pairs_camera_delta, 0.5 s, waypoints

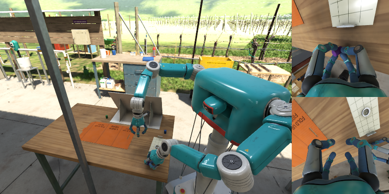R -46 226 923, 1 89 46, -1 46 -89, 40, tips 0 -27 123, 27 0 123, 0 27 123, -27 0 123. L 21 381 838, -45 65 60, 85 11 52, 15, tips 0 11 119, 18 0 122, 0 -18 122, -8 0 118. Base. Camera 762, -1 -88 -48

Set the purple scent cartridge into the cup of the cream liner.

R: grip=+1 thumb thumb_x=+0 thumb_y=+0 thumb_z=+0 index index_x=+0 index_y=+0 index_z=+0 middle middle_x=+0 middle_y=+0 middle_z=+0 ring ring_x=+0 ring_y=+0 ring_z=+0 | L: position x=+1 y=+11 z=+6 grip=-15 thumb thumb_x=+0 thumb_y=-1 thumb_z=+0 index index_x=-11 index_y=+0 index_z=-5 middle middle_x=+0 middle_y=+11 middle_z=-5 ring ring_x=+1 ring_y=+0 ring_z=+0
